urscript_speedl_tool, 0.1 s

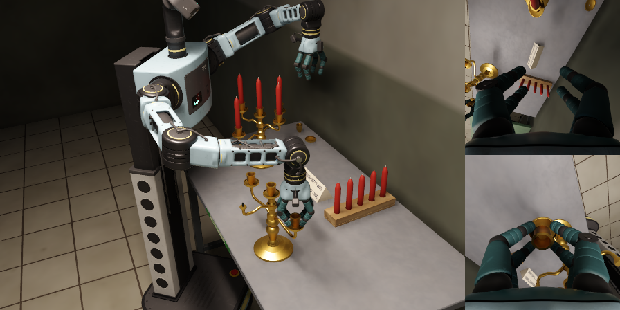R 122 854 1107, 0 100 0, -100 0 9, 21, tips 18 -18 131, 19 19 131, -19 19 131, -19 -19 131. L 239 618 1645, 0 100 0, 74 0 67, 50, tips 19 33 131, 19 -33 131, -19 -33 131, -19 33 131. Base. Camera 1828, -3 50 87, 100 7 0

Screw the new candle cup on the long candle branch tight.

speedl(in_tool([0.000, -0.001, 0.004, 0.00, 0.00, 0.08]), a=5) # right
rq_move(228) # right
set_thumb([0.000, 0.025, 0.000]) # right
set_index([0.000, -0.025, 0.000]) # right
set_middle([0.000, -0.023, 0.000]) # right
set_ring([0.000, 0.025, 0.000]) # right
speedl(in_tool([0.000, 0.000, 0.000, 0.00, 0.00, 0.00]), a=5) # left
rq_move(140) # left
set_thumb([0.000, 0.000, 0.000]) # left
set_index([0.000, 0.000, 0.000]) # left
set_middle([0.000, 0.000, 0.000]) # left
set_ring([0.000, 0.000, 0.000]) # left
set_base([0.000, 0.000, 0.00])
